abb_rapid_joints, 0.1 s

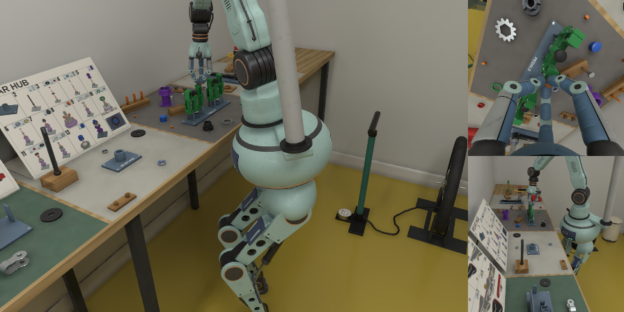R joints 67 12 125 20 43 -49, 155 -334 950, 7 5 -100, 84 -54 3, 4, tips 0 -9 146, 9 5 147, -9 4 147. Torso joints 250. Base. Camera 109 1106 1428, -4 -86 -50, -100 7 -4
MoveAbsJ [66.8,11.8,125.0,20.1,42.5,-48.9], vmax, fine, tool0;
g_MoveTo 3.9;
Set_thumb [0.0,-9.0,146.0];
Set_index [9.4,5.4,146.7];
Set_middle [-8.9,4.5,146.8];
Set_torso [249.6];
Set_base [0.0,0.0,0.0];

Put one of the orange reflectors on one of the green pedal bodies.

g_MoveTo 10.2;
Set_thumb [0.0,-13.0,145.4];
Set_index [12.5,7.5,146.2];
Set_middle [-12.4,6.5,146.2];
